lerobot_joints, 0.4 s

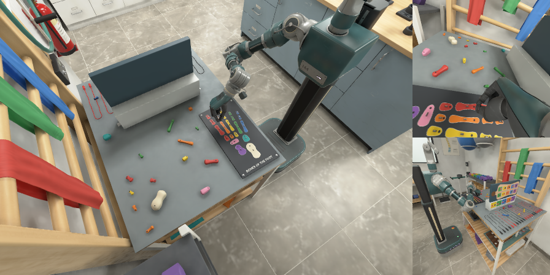R joints 34 42 -39 124 25 -91 79, 518 -118 870, 11 28 -95, 92 -39 0, 0, tips 15 42 124, 17 53 126, 7 44 68, -10 41 61, -21 40 55. Torso joints 638. Base. Camera 878 309 1692, -26 -41 -88, -82 58 -2
{"j1.pos": 33.8, "j2.pos": 41.5, "j3.pos": -39.3, "j4.pos": 124.3, "j5.pos": 25.4, "j6.pos": -91.0, "j7.pos": 78.6, "grip.pos": 0, "thumb_x.pos": 15.0, "thumb_y.pos": 42.2, "thumb_z.pos": 123.8, "index_x.pos": 17.2, "index_y.pos": 53.5, "index_z.pos": 125.9, "middle_x.pos": 6.5, "middle_y.pos": 44.2, "middle_z.pos": 68.1, "ring_x.pos": -10.1, "ring_y.pos": 41.2, "ring_z.pos": 60.5, "little_x.pos": -21.3, "little_y.pos": 40.2, "little_z.pos": 54.6, "t1.pos": 638.1, "forward.pos": 0.0, "left.pos": 0.0, "turn_left.pos": 0.0}

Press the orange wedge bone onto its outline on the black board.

{"j1.pos": 38.5, "j2.pos": 42.8, "j3.pos": -38.1, "j4.pos": 114.3, "j5.pos": 20.6, "j6.pos": -108.2, "j7.pos": 87.1, "grip.pos": 0, "thumb_x.pos": 14.9, "thumb_y.pos": 46.1, "thumb_z.pos": 122.9, "index_x.pos": 17.7, "index_y.pos": 49.4, "index_z.pos": 124.6, "middle_x.pos": 6.5, "middle_y.pos": 44.3, "middle_z.pos": 68.1, "ring_x.pos": -10.3, "ring_y.pos": 41.2, "ring_z.pos": 60.5, "little_x.pos": -20.4, "little_y.pos": 39.9, "little_z.pos": 55.4, "t1.pos": 638.1, "forward.pos": 0.0, "left.pos": 0.0, "turn_left.pos": 0.0}
